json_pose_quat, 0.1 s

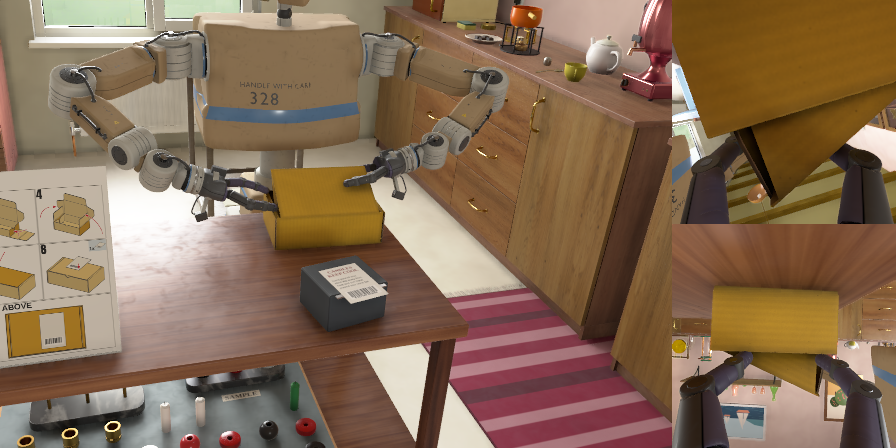R 419 -127 885, 4 95 -31, -100 4 0, 73, tips 0 -45 146, 0 45 147. L 402 52 907, 11 -97 -21, 97 6 24, 56, tips 0 36 146, 0 -37 146. Base. Camera 1732 -436 1497, -84 30 -44, 31 95 6
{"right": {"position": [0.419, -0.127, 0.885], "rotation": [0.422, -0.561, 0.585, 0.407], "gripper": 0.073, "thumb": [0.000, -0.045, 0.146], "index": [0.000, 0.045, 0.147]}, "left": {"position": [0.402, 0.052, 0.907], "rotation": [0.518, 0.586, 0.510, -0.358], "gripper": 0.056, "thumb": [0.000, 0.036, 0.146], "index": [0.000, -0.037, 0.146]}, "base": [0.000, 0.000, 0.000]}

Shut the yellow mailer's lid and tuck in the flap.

{"right": {"position": [0.418, -0.127, 0.884], "rotation": [0.420, -0.564, 0.584, 0.406], "gripper": 0.075, "thumb": [0.000, -0.046, 0.146], "index": [0.000, 0.047, 0.147]}, "left": {"position": [0.402, 0.053, 0.906], "rotation": [0.515, 0.584, 0.514, -0.361], "gripper": 0.041, "thumb": [0.000, 0.032, 0.145], "index": [0.000, -0.030, 0.146]}}
